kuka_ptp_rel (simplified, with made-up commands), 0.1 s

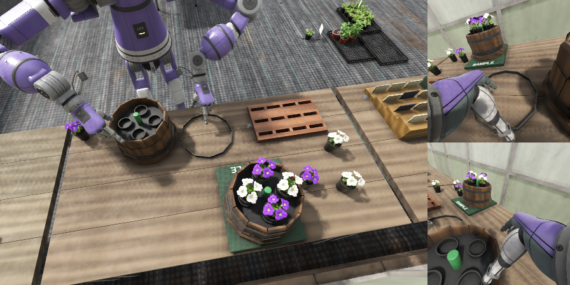R joints 78 70 -76 112 74 -42 40, 470 -203 202, -7 37 -93, 98 19 0, 71, tips 15 -12 123, 16 104 124, 6 43 74, -10 40 66. L joints 81 53 -108 122 12 -61 119, 414 124 72, 8 -31 -95, -97 -25 0, 71, tips 15 12 123, 16 -104 124, 6 -44 74, -10 -40 66. Torso joints 511. Base. Camera 1015 -17 838, -49 16 -86, 36 93 -3

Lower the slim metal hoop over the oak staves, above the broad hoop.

R: PTP_REL {A1 -0.04, A2 0.16, A3 0.01, A4 0.09, A5 0.07, A6 0.09, A7 -0.07}
R: GRIP(70.5)
L: PTP_REL {A1 -0.01, A2 -0.04, A3 0.00, A4 0.12, A5 -0.05, A6 -0.18, A7 0.04}
L: GRIP(71.6)
SET_base({forward 4.0, left -7.7, turn_left 3.36})
